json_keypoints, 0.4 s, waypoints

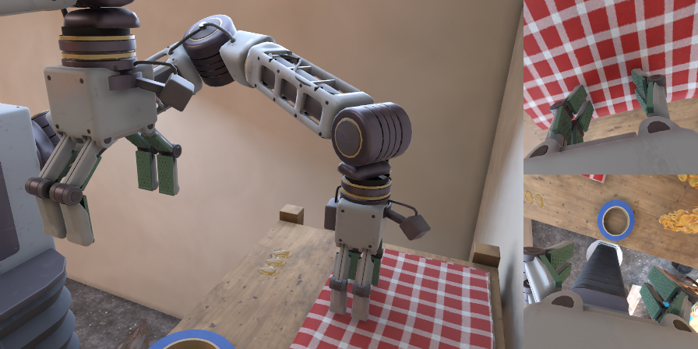R 430 28 202, 0 0 -100, 0 -100 0, 112. L 636 254 24, 1 1 -100, 2 -100 -1, 75. Camera 727 -254 388, -40 84 -35, 90 43 0
{"right": {"points": [430.7, 27.7, 321.7, 430.5, 93.5, 201.6, 430.3, -38.4, 201.8]}, "left": {"points": [634.9, 253.5, 144.3, 636.8, 206.7, 24.0, 634.4, 301.7, 24.5]}}

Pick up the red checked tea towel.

{"right": {"points": [429.0, 27.9, 322.3, 428.9, 93.7, 202.3, 428.8, -38.1, 202.4]}, "left": {"points": [633.6, 253.6, 134.8, 635.2, 211.9, 14.8, 633.1, 295.6, 14.9]}}
